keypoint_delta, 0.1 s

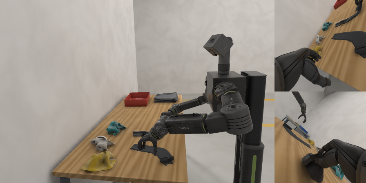R 180 612 1512, -48 75 -46, -54 -66 -52, 0, tips 13 34 104, 18 47 105, 2 42 106, -11 39 102, -23 40 92. L 31 514 916, -6 100 6, 68 8 -73, 66, tips 12 0 104, 18 -78 105, 4 -79 105, -11 -79 102, -23 -80 90. Base. Camera 676, -1 22 98, 100 6 0

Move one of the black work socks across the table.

R503504502500499499501499499t501512495i499493498m501495497r500500500l500500500 L500500500503500497497500503t500500500i500500500m500500500r500500500l500500500 B500500500
